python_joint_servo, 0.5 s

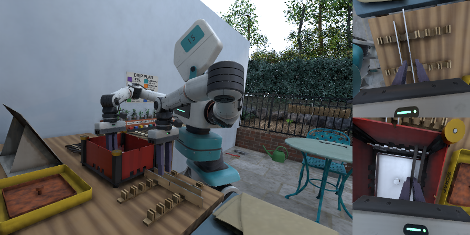R joints 103 11 -106 79 -68 75 -57, 477 13 69, -7 12 -99, 86 50 0, 10. L joints 122 49 -119 138 -76 78 19, 288 206 78, -5 9 -99, 88 47 0, 28. Torso joints 289. Base. Camera 500 822 387, -37 -92 -14, -93 36 7
right.servo_j([1.792, 0.184, -1.850, 1.374, -1.189, 1.305, -0.992])
right.gripper.move(0.010)
left.servo_j([2.134, 0.861, -2.077, 2.404, -1.333, 1.367, 0.333])
left.gripper.move(0.028)
torso.move(0.289)
base.move(0.000, 0.000, 0.000)

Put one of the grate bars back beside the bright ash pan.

right.servo_j([1.791, 0.182, -1.851, 1.372, -1.188, 1.306, -0.988])
right.gripper.move(0.025)
